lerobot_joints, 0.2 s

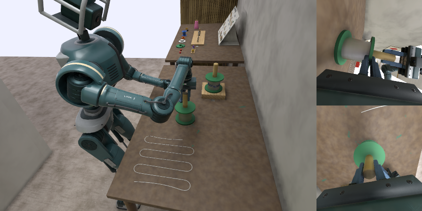R joints 68 9 -72 84 -113 102 168, 459 12 150, 0 0 -100, -99 14 0, 27. L joints 6 29 -28 91 -55 46 -9, 441 61 88, 34 -94 0, 0 1 100, 7. Torso joints 436. Base. Camera 378 -815 765, -7 78 -62, 100 1 -9
{"right_j1.pos": 68.5, "right_j2.pos": 8.9, "right_j3.pos": -71.6, "right_j4.pos": 84.5, "right_j5.pos": -113.0, "right_j6.pos": 101.9, "right_j7.pos": 167.9, "right_grip.pos": 24, "left_j1.pos": 6.2, "left_j2.pos": 28.9, "left_j3.pos": -27.6, "left_j4.pos": 90.7, "left_j5.pos": -54.6, "left_j6.pos": 46.0, "left_j7.pos": -9.1, "left_grip.pos": 6, "t1.pos": 436.4, "forward.pos": 0.0, "left.pos": 0.0, "turn_left.pos": 0.0}

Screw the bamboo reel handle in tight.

{"right_j1.pos": 68.5, "right_j2.pos": 8.9, "right_j3.pos": -71.6, "right_j4.pos": 84.2, "right_j5.pos": -112.9, "right_j6.pos": 101.9, "right_j7.pos": 167.3, "right_grip.pos": 12, "left_j1.pos": 6.2, "left_j2.pos": 29.0, "left_j3.pos": -27.8, "left_j4.pos": 90.7, "left_j5.pos": -54.7, "left_j6.pos": 46.0, "left_j7.pos": -8.8, "left_grip.pos": 1, "t1.pos": 436.3, "forward.pos": -0.1, "left.pos": 0.1, "turn_left.pos": 0.0}
